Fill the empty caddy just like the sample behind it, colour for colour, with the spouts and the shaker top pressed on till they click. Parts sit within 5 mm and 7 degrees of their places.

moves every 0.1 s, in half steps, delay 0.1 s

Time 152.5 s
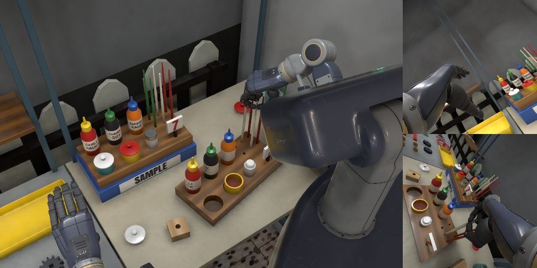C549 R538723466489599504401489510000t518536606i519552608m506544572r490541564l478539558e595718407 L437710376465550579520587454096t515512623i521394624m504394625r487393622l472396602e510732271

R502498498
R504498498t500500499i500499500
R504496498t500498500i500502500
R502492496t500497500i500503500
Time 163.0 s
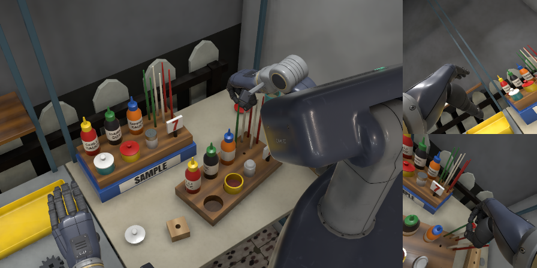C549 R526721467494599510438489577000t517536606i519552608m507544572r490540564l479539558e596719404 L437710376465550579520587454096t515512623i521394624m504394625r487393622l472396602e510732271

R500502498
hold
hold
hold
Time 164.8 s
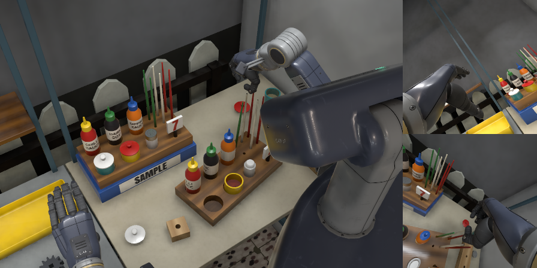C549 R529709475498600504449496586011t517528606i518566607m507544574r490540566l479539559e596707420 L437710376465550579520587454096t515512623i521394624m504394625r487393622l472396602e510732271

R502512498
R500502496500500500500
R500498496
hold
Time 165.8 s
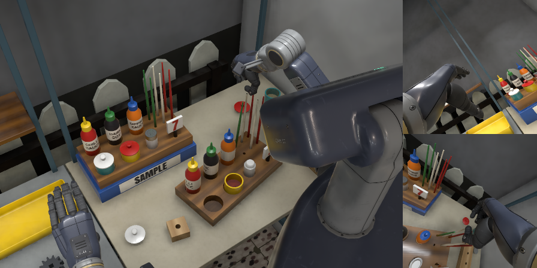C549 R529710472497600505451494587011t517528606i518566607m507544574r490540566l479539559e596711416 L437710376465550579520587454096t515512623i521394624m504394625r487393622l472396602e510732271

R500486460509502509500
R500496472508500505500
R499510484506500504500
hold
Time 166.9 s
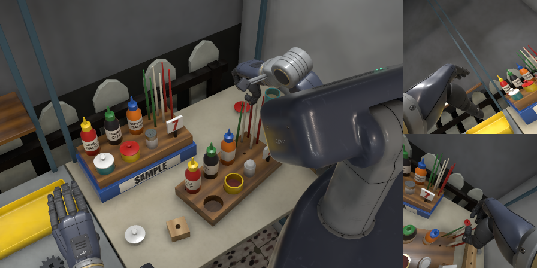C549 R529710466492599511453486587012t517528606i518566607m507544574r490540566l479539559e596716409 L437710376465550579520587454096t515512623i521394624m504394625r487393622l472396602e510732271

R500524500
R500536498e500520466
R500542498i500495500e498522462
R500536498t500501500i501495500
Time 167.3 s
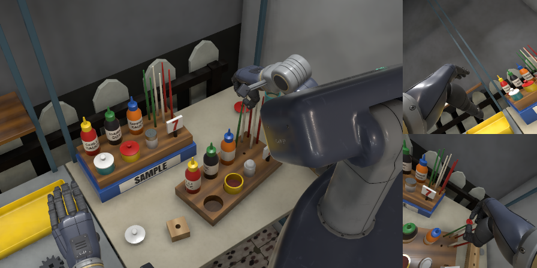C549 R529718466491599511452486587004t517533606i518561608m507544574r490540566l479539559e595720403 L437710376465550579520587454096t515512623i521394624m504394625r487393622l472396602e510732271

R500526498t500501500
R502514498t500503500i501495500
Rt500503500i500495500
Rt500503500
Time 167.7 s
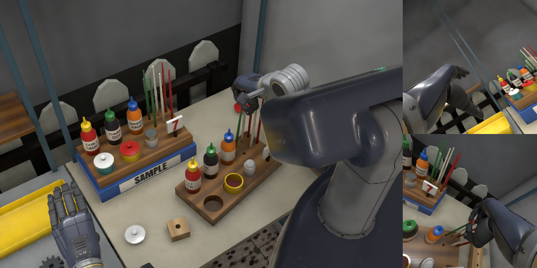C549 R529722466491599511452486587000t517535606i519554608m507544574r490540566l479539559e594722399 L437710376465550579520587454096t515512623i521394624m504394625r487393622l472396602e510732271

Rt500503500i500496500
Rt500499499i500499499
Rt501501498i501497498m499500499r500500499l500500499
Rt501504497i501496497m500500497r500500497l500500497
hold
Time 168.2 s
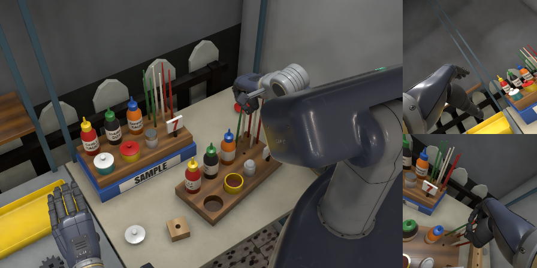C549 R529722466491599511452486587000t518536606i519552607m506544573r490540566l479539559e594722399 L437710376465550579520587454096t515512623i521394624m504394625r487393622l472396602e510732271

Rt500505498i500496498m500500497r500500497
Rm500500497r500500497l501501498
Ri501496498m500500497l501501498
Rt501505498m500500497r500500497l501501498
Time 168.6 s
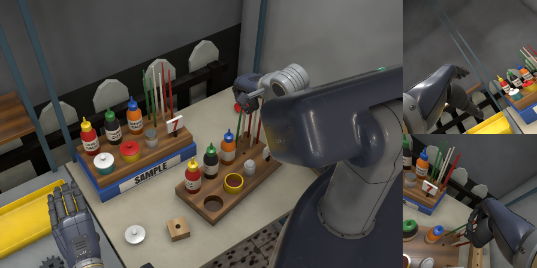C549 R529722466491599511452486587000t517537606i519552607m507544569r490540562l479540556e594722399 L437710376465550579520587454096t515512623i521394624m504394625r487393622l472396602e510732271

Rm500500497r500501497l500500498
R502500498
Ri501495498m500500497r500501497l500500498
hold
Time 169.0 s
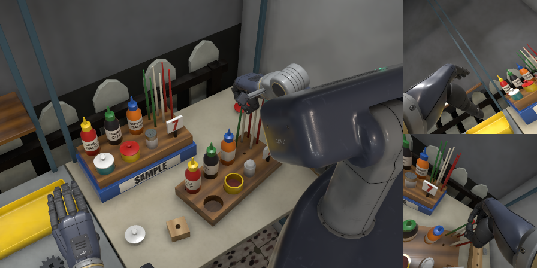C549 R529722466491599511452486587000t517537606i520552607m507544566r490541559l479540553e594722399 L437710376465550579520587454096t515512623i521394624m504394625r487393622l472396602e510732271

hold
Rm500501498r500501499l501499501
hold
hold
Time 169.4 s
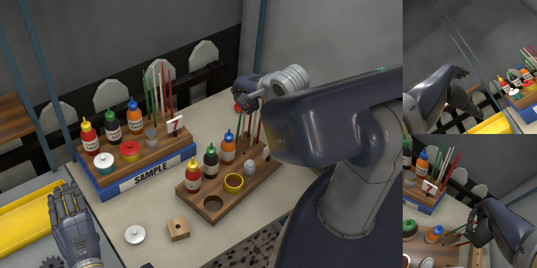C549 R529722466491599511452486587000t518537606i520551608m507545563r490542557l479539553e594722399 L437710376465550579520587454096t515512623i521394624m504394625r487393622l472396602e510732271

Rl501499501
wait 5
R498498498t500501500i499499500m500499511r500499508l500500505
R496498500500500498500m500499510r500499507
R494498500500500496500m500499507l500501503
R494500500498500496500
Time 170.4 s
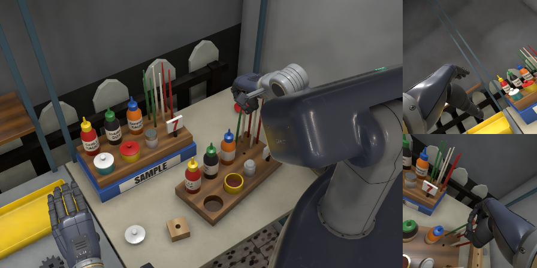C549 R528722467492599511452487587000t517536606i519552608m507543572r490541563l479539558e594722401 L437710376465550579520587454096t515512623i521394624m504394625r487393622l472396602e510732271

R494500500498500496500
R494500500
R496500500500500498500
R498500500500500498500
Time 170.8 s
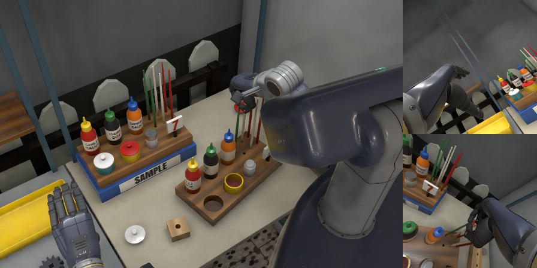C549 R527722467494599510452489587000t517536606i519552608m507543572r490541564l479539558e594720404 L437710376465550579520587454096t515512623i521394624m504394625r487393622l472396602e510732271

R498500498
hold
hold
hold
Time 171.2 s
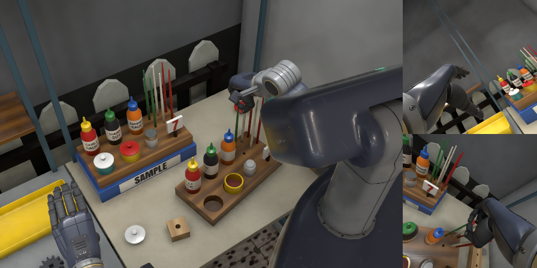C549 R526722467495599509451489587000t517536606i519552608m507543572r490541564l479539558e594720404 L437710376465550579520587454096t515512623i521394624m504394625r487393622l472396602e510732271

R502500498t500501500
R504500496t501500500i500499500
R502498496t500498500i500502500
R502492496t500497500i500503500
R500476498t500495501i500505500
R500458498500498500500t500492501i499511500m500500501
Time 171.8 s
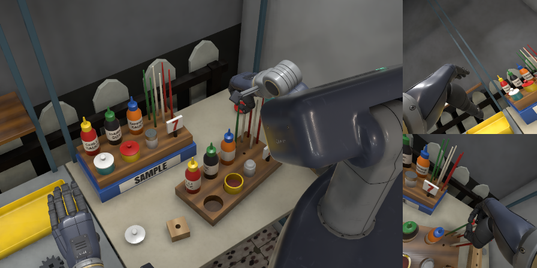C549 R527721467495599509451489587000t517534606i519554608m507543572r490541564l479539558e594719406 L437710376465550579520587454096t515512623i521394624m504394625r487393622l472396602e510732271

R502442498500492500500t500492501i498512500r500500501l500500501e513462549
R504432498500484500500t500497499m500500502r500500502
R508440498498474502500l500500502
R510458497498466502500
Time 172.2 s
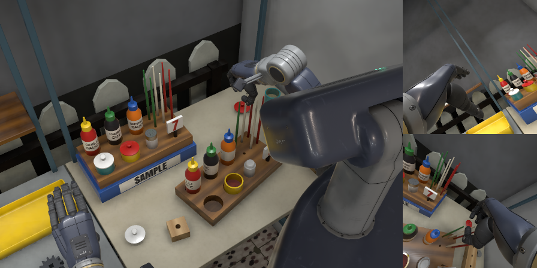C549 R527708467494599509444489582012t517527607i517566608m507543573r490541565l479539558e597711415 L437710376465550579520587454096t515512623i521394624m504394625r487393622l472396602e510732271

R518486497498464502500
R524512497498464502500
R532522496498464502500
R536516496498462502500r500499500
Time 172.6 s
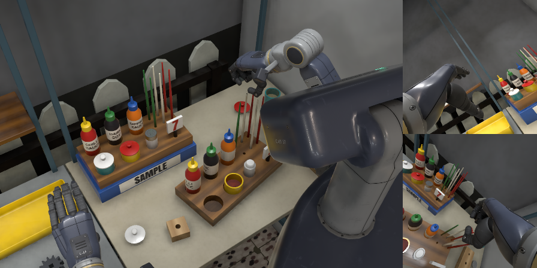C549 R531707467491599505424490564012t517528606i517566608m507543574r490541566l479539560e600712412 L437710376465550579520587454096t515512623i521394624m504394625r487393622l472396602e510732271

R534498500498462502500
R528480504498464502500
R520484507498464502500e515470521
R512498507498466502500
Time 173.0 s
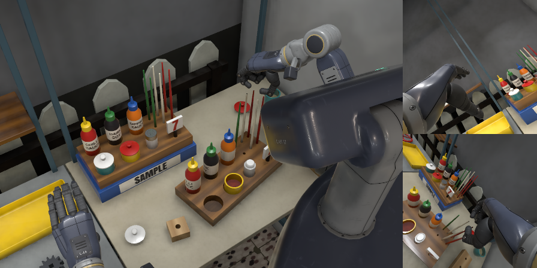C549 R538706467488599501409489541012t517528606i517566608m507543574r490540566l479539560e604708414 L437710376465550579520587454096t515512623i521394624m504394625r487393622l472396602e510732271

R508516505500476500500
R502528500500488500500
R500520496500494500500
hold
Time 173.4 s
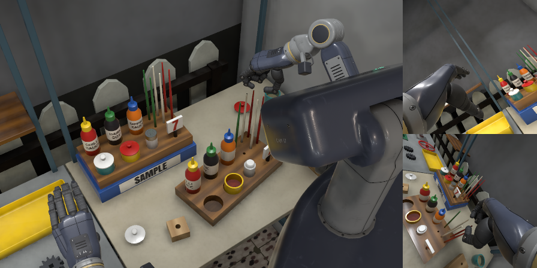C549 R539711468488599498404489526012t517528606i517566608m507543574r490540566l479539560e603708414 L437710376465550579520587454096t515512623i521394624m504394625r487393622l472396602e510732271

hold
hold
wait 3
R498510496500502498500t500505500i501494499
R494522494
